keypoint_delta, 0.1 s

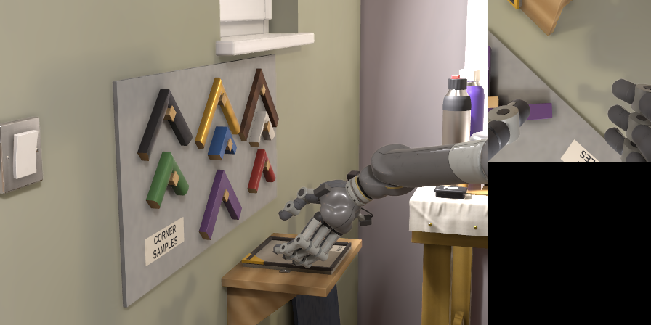R 90 462 1654, -73 56 38, 3 59 -81, 86, tips 0 -56 176, 30 53 178, 0 53 178, -30 53 178. Camera 1517, 0 18 98, 100 2 0

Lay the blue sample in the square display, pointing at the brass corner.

R496500504512520505479481475t500500500i500500500m500500500r500500500
